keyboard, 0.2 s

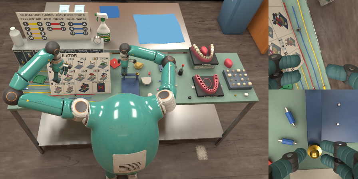R 1 1290 1099, 0 100 0, 7 0 -100, 20, tips 0 -19 145, 12 18 147, -12 18 147. L -361 1077 858, 0 100 0, -25 0 -97, 32, tips 0 25 129, 12 -24 130, -12 -24 130. Base. Camera 1387, 5 81 59, 100 -6 0

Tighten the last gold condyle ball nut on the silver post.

R> a1 s1 q24 index 0 1 0
